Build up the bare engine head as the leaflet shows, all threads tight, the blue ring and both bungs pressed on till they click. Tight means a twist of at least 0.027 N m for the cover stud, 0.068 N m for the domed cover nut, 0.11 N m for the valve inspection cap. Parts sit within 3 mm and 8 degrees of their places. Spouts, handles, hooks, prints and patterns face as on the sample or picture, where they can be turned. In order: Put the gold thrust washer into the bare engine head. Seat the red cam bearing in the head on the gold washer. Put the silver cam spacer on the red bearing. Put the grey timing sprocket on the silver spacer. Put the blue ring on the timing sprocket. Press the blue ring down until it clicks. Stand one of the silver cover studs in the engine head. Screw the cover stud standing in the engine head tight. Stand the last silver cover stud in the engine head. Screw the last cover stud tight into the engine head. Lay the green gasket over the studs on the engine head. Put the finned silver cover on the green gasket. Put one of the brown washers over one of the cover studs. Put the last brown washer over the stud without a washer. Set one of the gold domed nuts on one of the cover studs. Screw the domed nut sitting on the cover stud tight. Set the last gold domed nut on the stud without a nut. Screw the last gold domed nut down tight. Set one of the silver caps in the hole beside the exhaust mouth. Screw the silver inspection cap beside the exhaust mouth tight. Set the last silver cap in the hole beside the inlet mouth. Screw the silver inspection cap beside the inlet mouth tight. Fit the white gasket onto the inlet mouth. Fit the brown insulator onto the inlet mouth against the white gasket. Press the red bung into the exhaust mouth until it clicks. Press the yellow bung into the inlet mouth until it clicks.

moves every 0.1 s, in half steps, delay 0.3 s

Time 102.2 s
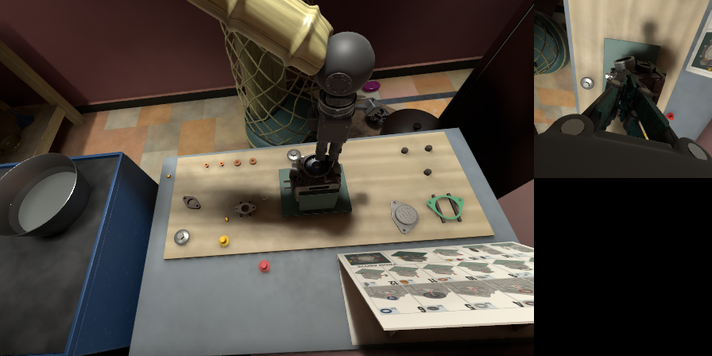C561 R523623335500600500479500402004e426506374

R508498507502604501500
R509500505500604500500
R510500503500604500500
R510500501500606500500
R511500499499606502500
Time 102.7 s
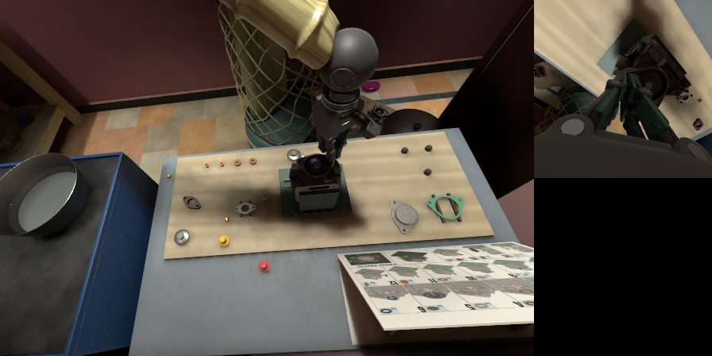C561 R525623337500600500408500461004e433498375

R509500497499604502500
R508500494499604502500
R506500493500606500500e563454513
R504500493498606499500e566454516
R502500492499604502500e568458516
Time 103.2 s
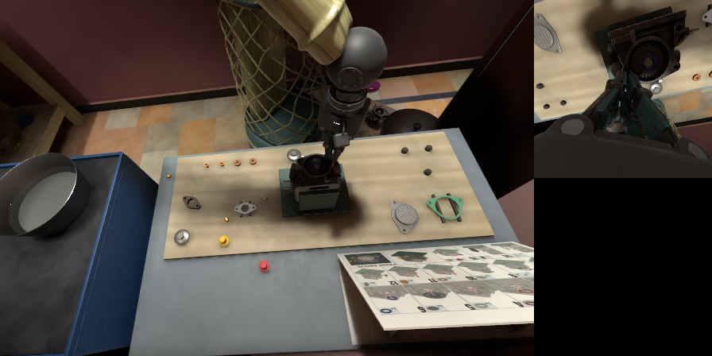C561 R528623337499600500417499555004e445487377

R500500492499602502500e568462516
R498500493499586502500e558468515
R497500495499562502500
R496500499499534502500
R498500501499512502500
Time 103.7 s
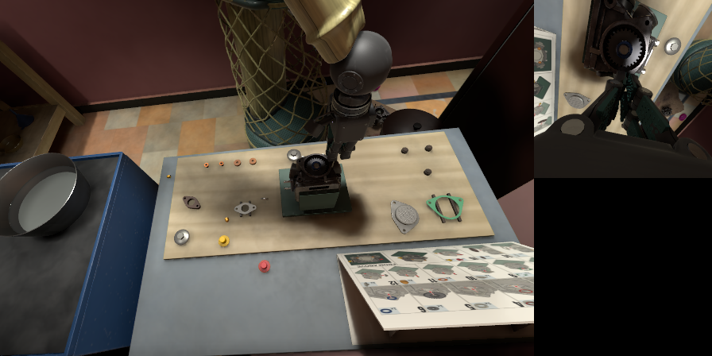C561 R529623334500600500499500600004e461477380

hold
hold
R498500501500498500510
R498500501500498500507
R499498502
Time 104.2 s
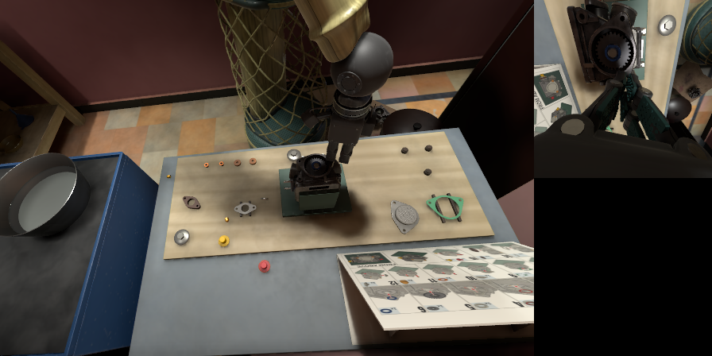C561 R529623333500600500530500596004e468473382

hold
R503498503500490500500
R502500507500468500500
R500500508500438500500
R499500510500410500500
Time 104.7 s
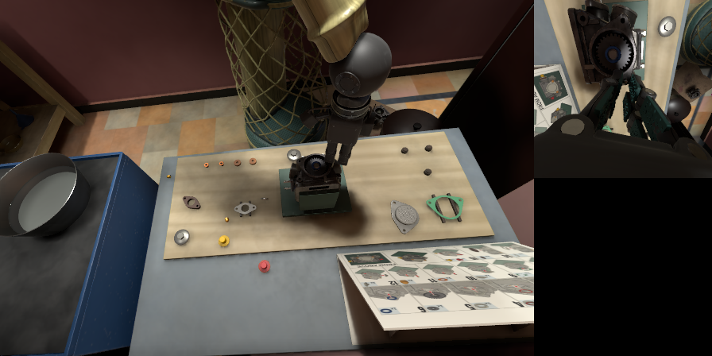C561 R529623333500600500529500596013e467474382

R498500512500394500500
R497498511500388500500
R493498508500386500500
R491498508500386500500
R491500508500388500500
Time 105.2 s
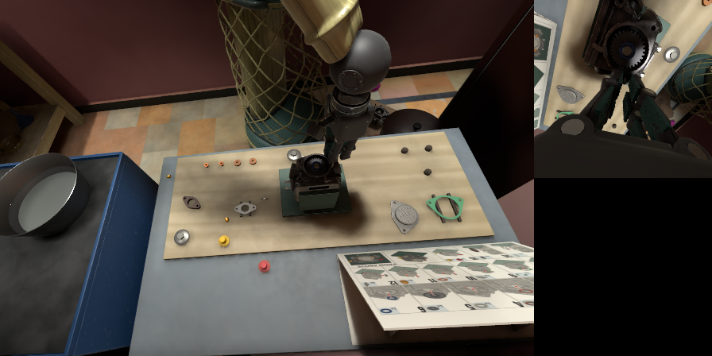C561 R529623335500600500466500594013e455480379

R492500506500390500500
R491500503500394500500
R489500501500396500500e461534497
R490498499500396500500
R490498497500398500500
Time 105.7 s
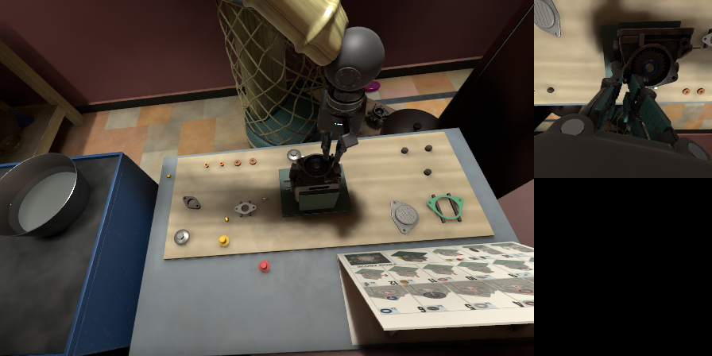C561 R527623337499600500401499516013e439493376

R493500496500398500500
R494500492500398500500
R496500493500396500500
R498500491500396500500
R500498492500398500500
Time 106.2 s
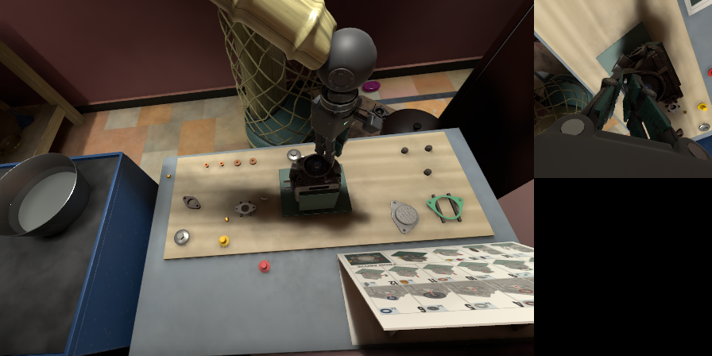C561 R524623336499600500431500427013e429502375

R500498492500398500500
R503500490500396500500
R505500491500404500500e493526494
R506498495500422500500e493522496
R504500499500446500500
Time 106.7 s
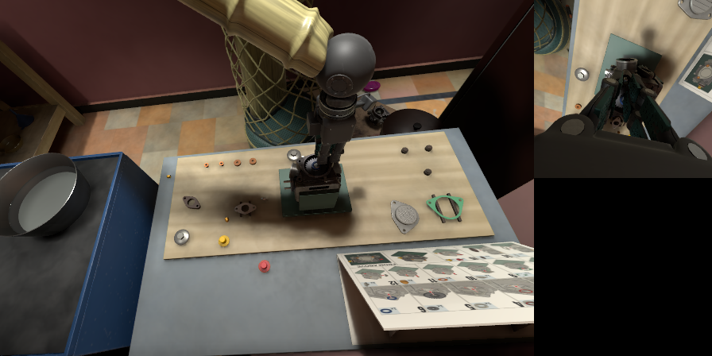C561 R523623334499600500521500402013e424510374

R504498501498474499500
R502498501
hold
R499500502500500500500
R501500502500500500487
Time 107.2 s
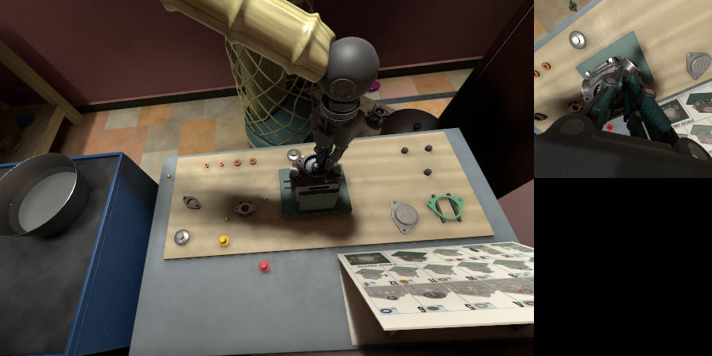C561 R524623332499600500574500433013e423514373

hold
hold
R499498502
R499498504500508500500
R498498506500530500500
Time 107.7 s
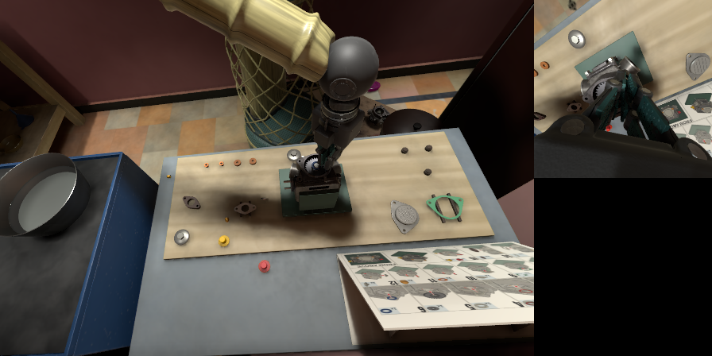C561 R524623332500600500574500433004e423514373

R498498508500554500500e510476503
R497498510502578501500e521454506
R497498511502596501500e521456506
R498496512499602502500
R498494512499602502500
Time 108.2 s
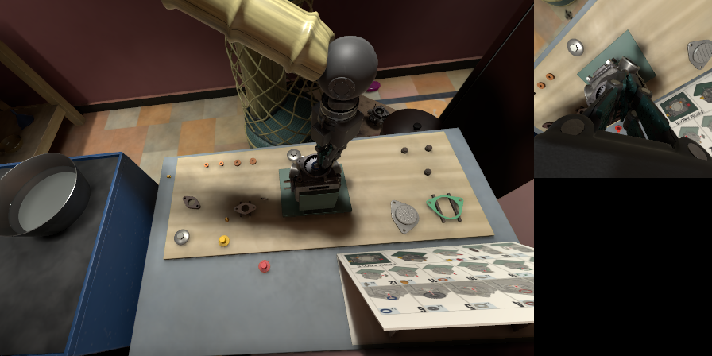C561 R524623332500600499558500419004e424512373

R501492511500600500500
R503490511501600498500
R507490511500602500500
R508490509500604500500
R510490507498606499500
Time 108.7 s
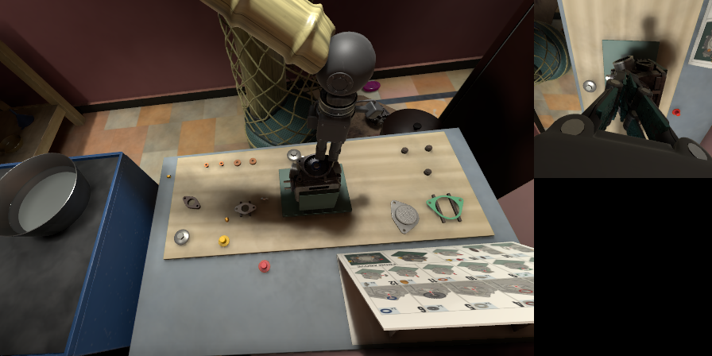C561 R523623335499600500470500405004e429502375

R511492505498606499500
R511492503498608499500e547450510
R510492501498610499500e553450512
R511492499498610501500e559450513
R509492497499612502500e562450514
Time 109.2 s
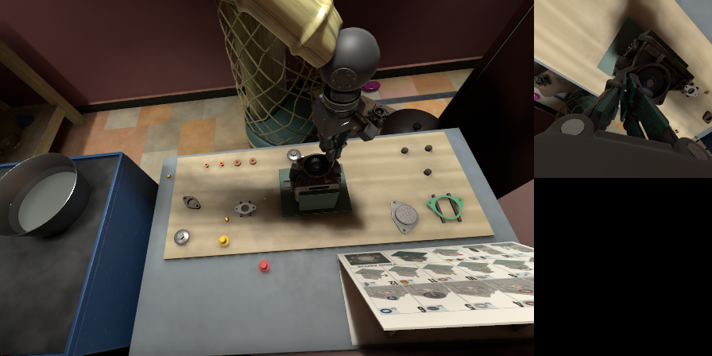C561 R525623337499600501404499472004e437493376

R508492494500612500500
R506494493498610501500
R504494493498610501500
R503494490499612502500
R500494492499600502500
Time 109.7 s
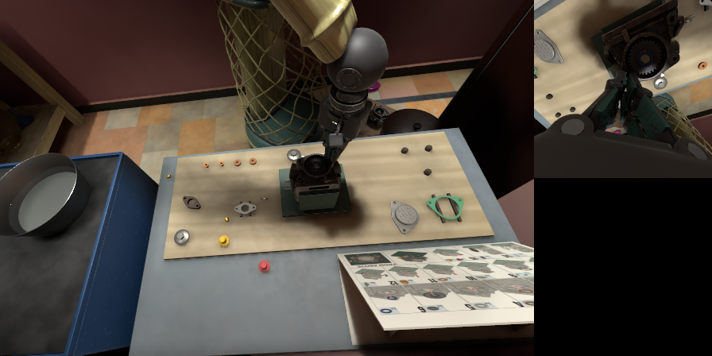C561 R528623336500600501427499568004e452481379

R500494494499576502500
R499494498499548502500
R500494500499522502500
hold
hold
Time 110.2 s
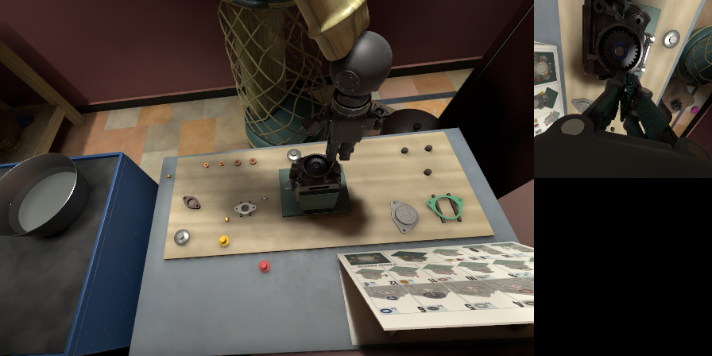C561 R529623334500600500510500599004e469472383

R499498502500500500510
R499500502500496500507
R501502504500478500500
R500502506500456500500
R500502508500428500500
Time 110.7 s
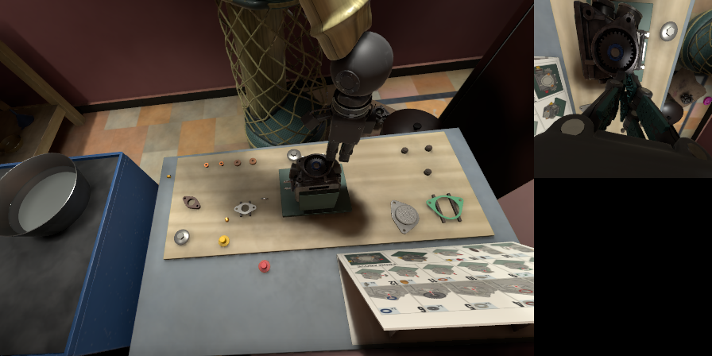C561 R529623334500600500520500598004e472471383

R499500510500408500500
R495500511500400500500e439532486
R495498511500398500500
R495498509500396500500
R492498506500398500500
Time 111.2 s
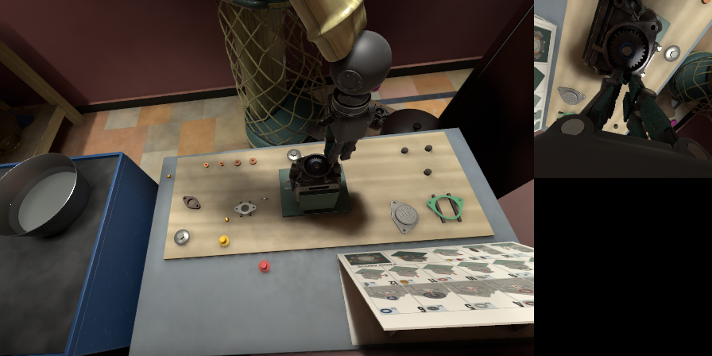C561 R529623335499600500469500595013e462476381

R490500505500398500500
R490500505500396500500
R491500503500398500500
R492498500500398500500
R492498498500396500500e460536494
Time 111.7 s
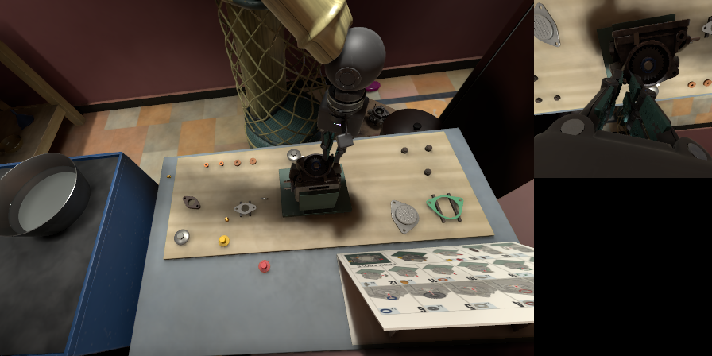C561 R527623337499600500404499528013e445487377

R491500495500402500500e468532495
R495500496500420500500
R497500497500442500500
R498498499500468500500
hold
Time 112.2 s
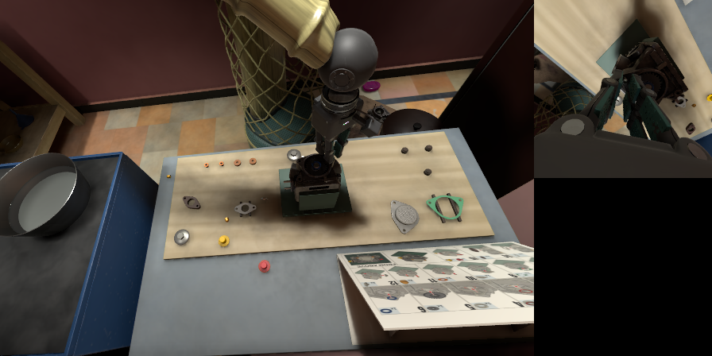C561 R524623336499600500422499438013e433497375

hold
R501500502500500500487
hold
hold
hold
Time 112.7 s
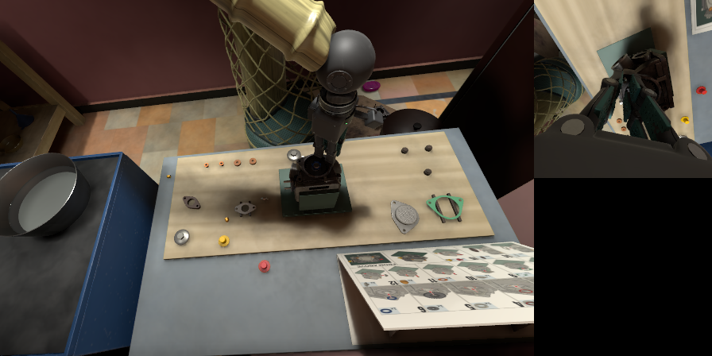C561 R523623336499600500442500419013e430500375

R502498501500504500500
R501498502500522500500
R503498503500542500500
R507498506500568500500
R508498507499590502500
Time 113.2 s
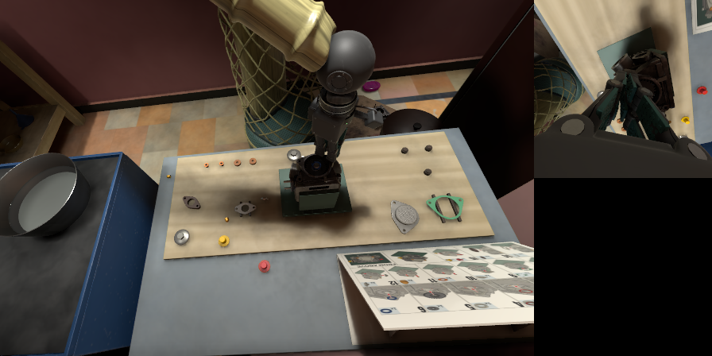C561 R523623336499600500441500419004e430500375

R509496505498598501500
R510494503498600499500
R510492501500600500500
R511492499500600500500
R509492497498600501500
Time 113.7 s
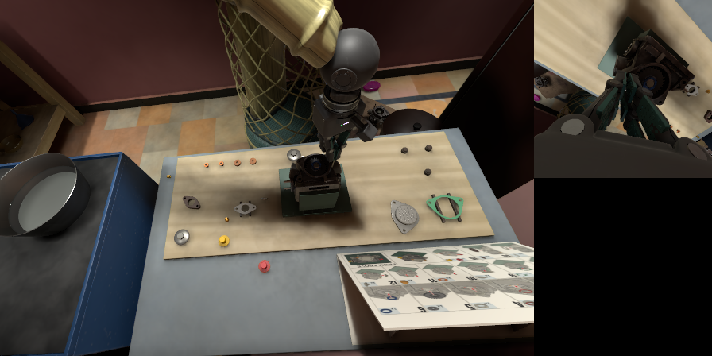C561 R525623337499600500404499472004e437493376

R507492496498600501500e560450516
R507492496498600501500e564452517
R506492493499600502500e566454518
R504492493500600500500
R502492492500596500500
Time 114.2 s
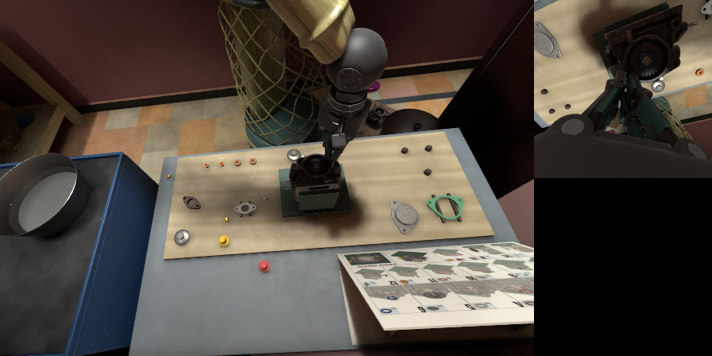C561 R528623337500600500421499561004e450483378

R500492494499578502500
R499492496499556502500
R501492498498530501500
R500492500498510501500
R499492502499502502500
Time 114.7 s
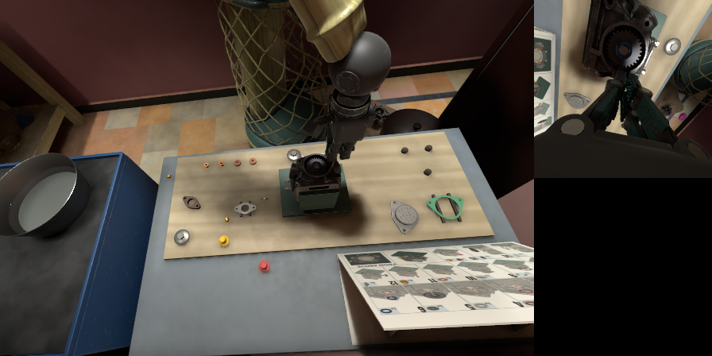C561 R529623334500600501496499600004e465474382

hold
R499494502499500502510
R501496502500500500507
R501502502500494500500
R501506504500476500500
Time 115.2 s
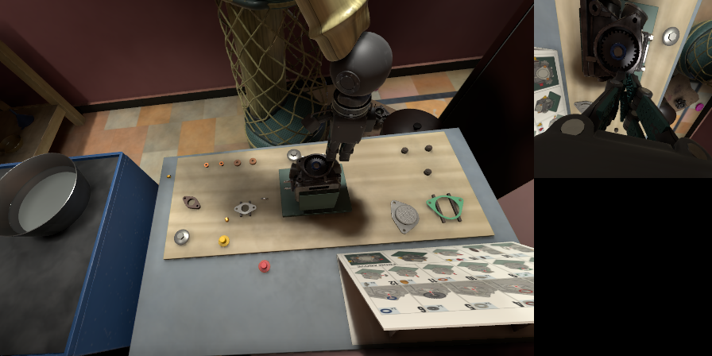C561 R529623334500600500510500600004e469472383

R500502506500452500500
R497498510500424500500
R495498511500402500500
R495500511500392500500
R493500508500390500500
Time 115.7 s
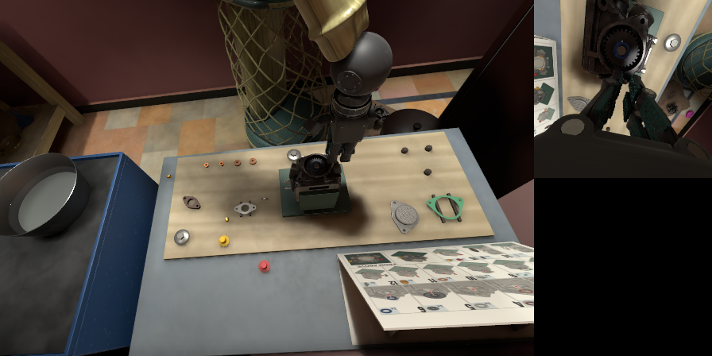C561 R529623334500600500492500600013e466474382

R492500506500390500500e441540489
R492500506500390500500e445540490
R492498506500390500500
R489498503500390500500
R488500498500392500500
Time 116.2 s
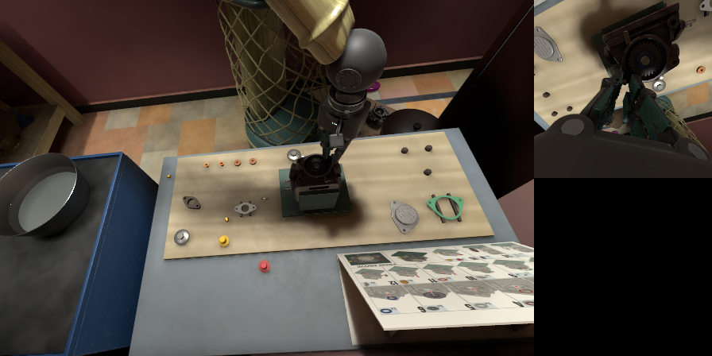C561 R527623337500600500412499548013e448485378

R490500497500396500500
R493500496500396500500
R493498494500394500500
R495500494500396500500
R496500493500398500500
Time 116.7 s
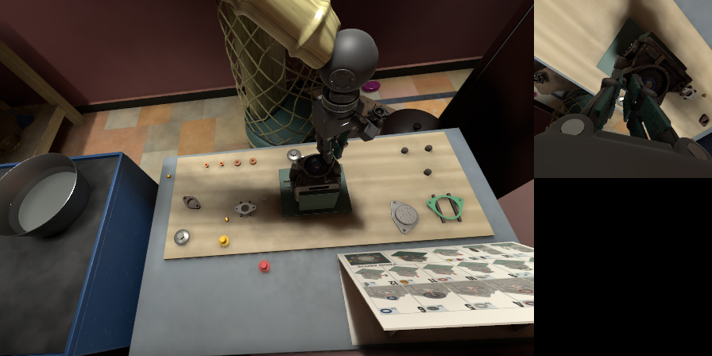C561 R524623337499600500413500450013e434497375

R498500491500400500500
R500498492500400500500
R504498493500400500500e485530495
R504500493500400500500e487532494
R505500491500400500500e493522496
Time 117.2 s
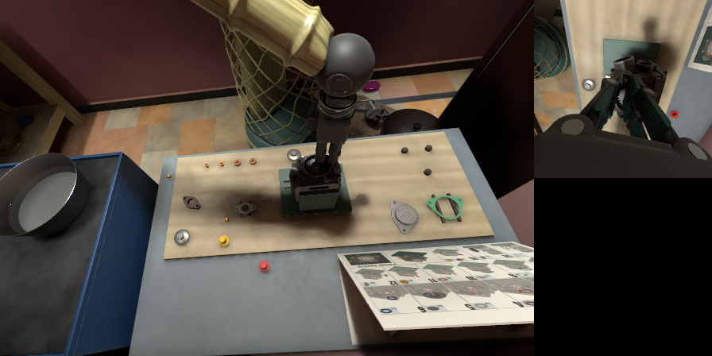C561 R523623334499600500492500400013e426506374

R506500493500400500500
R509498497500398500500
R511498497500398500500
R511498497500398500500
R509498498500414500500
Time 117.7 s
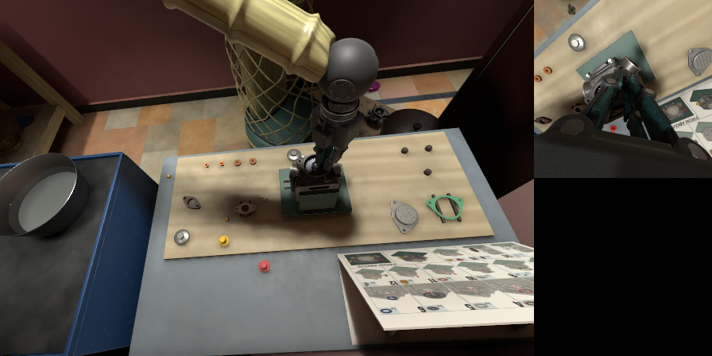C561 R524623332499600500576501435013e424513373

R508498502500436500500
R503498503498464499500
hold
hold
R502500501
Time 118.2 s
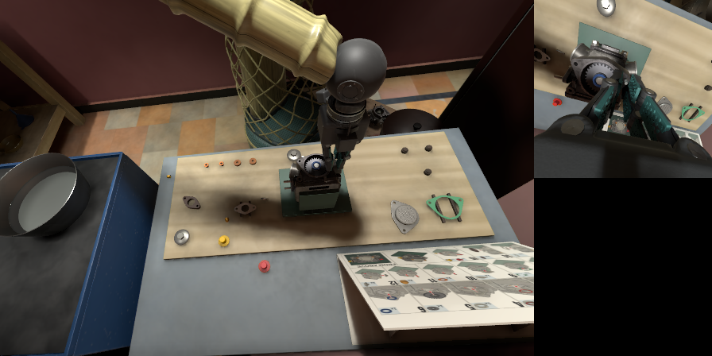C561 R526623331499600500599501512013e425515372

R502500501500500500487
hold
hold
hold
R499498502500502500500
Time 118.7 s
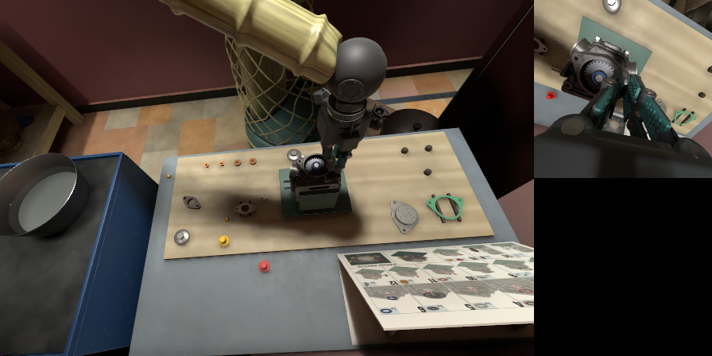C561 R527623331499600500598501518012e425515372

R498498501500520500500
R495498503500544500500
R493498502500570500500
R491498503502590501500
R490496505502602501500
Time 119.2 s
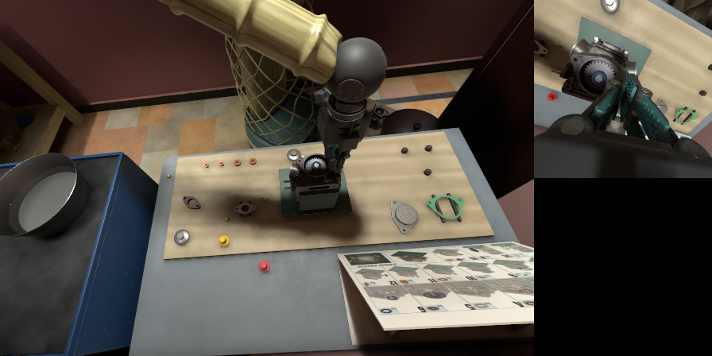C561 R526623331500600500599500512004e425515372

R489494507499604502500
R491494508499602502500e510464507
R493492510500602500500e514458508
R497490511500604500500e510466507
R498490512500602500500e509476505
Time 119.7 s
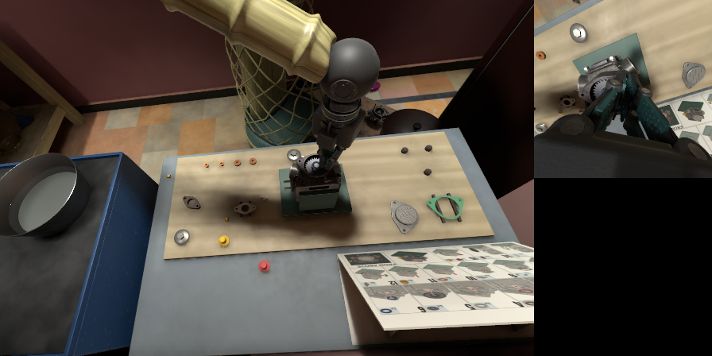C561 R524623332500600500576500435004e424513373

R500492513500602500500
R502492513500604500500
R505492512500604500500
R507492511500602500500
R508492509500604500500
